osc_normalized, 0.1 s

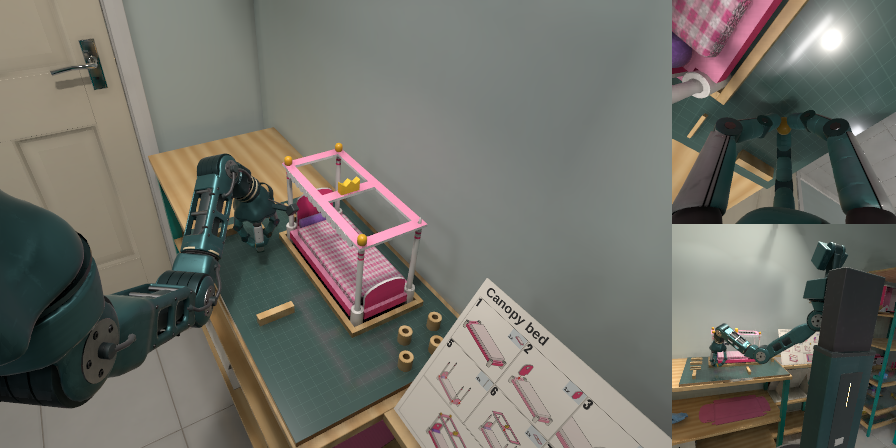R 453 428 63, 2 0 -100, -97 -23 -2, 11, tips 0 -13 150, 11 6 150, -13 7 151. Base. Camera 170 -379 790, 41 67 -62, 86 -51 2

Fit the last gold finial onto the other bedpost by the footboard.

[0.017, -0.073, 0.119, 0.012, -0.046, -0.049, 0.89, 0.000, 0.000, 0.000, 0.000, 0.000, 0.000, 0.000, 0.000, 0.000, 0.000, 0.000, 0.000]
